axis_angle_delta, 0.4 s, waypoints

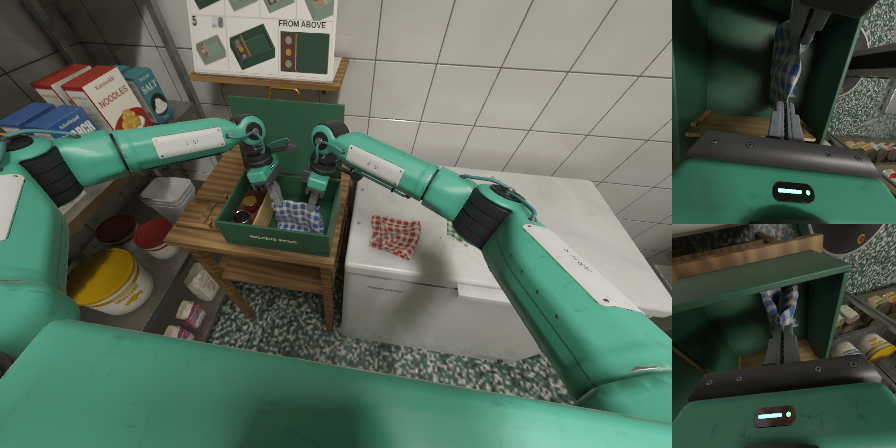R 600 155 123, -21 25 -95, -98 -3 20, 2. L 602 254 124, -20 -26 -94, -98 -2 21, 3. Base. Head 9 52. Camera 131 14 654, 61 9 -79, 15 -99 0

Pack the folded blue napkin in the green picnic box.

right position: 3.0 -0.3 -3.1; rotation: 0.02 -1.00 0.01 6.0; gripper: 0.0
left position: 3.0 0.1 -3.1; rotation: 0.02 -1.00 -0.01 6.1; gripper: 0.1
base: 0.0 0.0 0.0
